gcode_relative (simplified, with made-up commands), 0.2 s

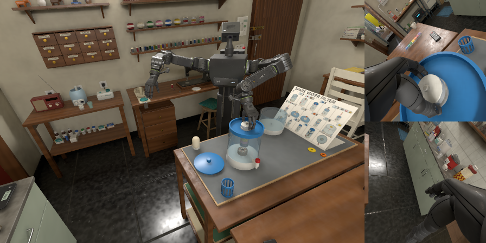R 611 -355 1133, 1 0 -100, 100 0 1, 81, tips 13 -10 103, 18 89 104, 3 90 105, -11 90 102, -24 88 86. L 634 225 1025, -1 -1 -100, -80 -60 2, 63, tips 13 -1 104, 20 -77 105, 6 -77 105, -9 -34 55, -18 -33 50. Base. Camera 1527 265 1570, -77 -37 -52, -39 92 -7

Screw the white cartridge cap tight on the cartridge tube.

T1 G91 G1 X0.3 Y-0.7 Z-0.4
T2 G91 G1 X0.1 Y-0.3 Z0.5 A0.0 B-0.2 C6.7 S63.0
